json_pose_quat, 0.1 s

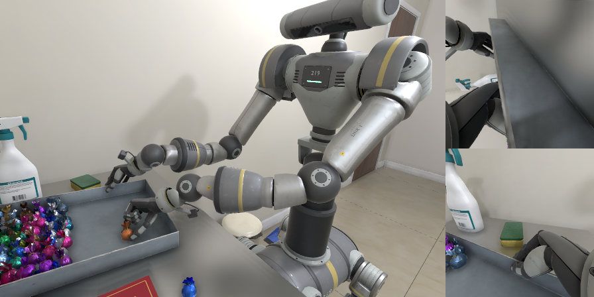R 674 -362 35, 64 -1 -77, -1 -100 0, 0, tips 13 31 105, 18 42 105, 3 43 105, -11 41 103, -23 40 91. L 674 -126 13, 74 16 -65, -21 98 0, 14, tips 13 -21 104, 13 -57 105, 5 -37 56, -8 -34 50, -18 -34 45. Camera 800 420 425, -58 -76 -31, -81 59 6
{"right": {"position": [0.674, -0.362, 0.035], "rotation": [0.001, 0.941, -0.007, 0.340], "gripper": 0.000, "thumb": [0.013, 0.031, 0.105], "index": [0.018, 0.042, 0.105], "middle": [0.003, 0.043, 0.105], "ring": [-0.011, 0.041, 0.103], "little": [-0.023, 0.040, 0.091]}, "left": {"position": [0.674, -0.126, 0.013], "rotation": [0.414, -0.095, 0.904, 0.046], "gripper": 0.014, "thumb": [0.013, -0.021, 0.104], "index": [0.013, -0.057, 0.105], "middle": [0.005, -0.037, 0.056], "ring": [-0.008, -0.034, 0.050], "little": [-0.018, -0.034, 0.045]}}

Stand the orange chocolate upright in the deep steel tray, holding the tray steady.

{"right": {"position": [0.675, -0.362, 0.035], "rotation": [0.000, 0.941, -0.007, 0.340], "thumb": [0.013, 0.044, 0.100], "index": [0.018, 0.038, 0.103], "middle": [0.003, 0.042, 0.104], "ring": [-0.009, 0.036, 0.100], "little": [-0.023, 0.039, 0.091]}, "left": {"position": [0.674, -0.126, 0.011], "rotation": [0.412, -0.095, 0.905, 0.047], "thumb": [0.013, -0.020, 0.104], "index": [0.013, -0.058, 0.105], "ring": [-0.008, -0.035, 0.050]}}
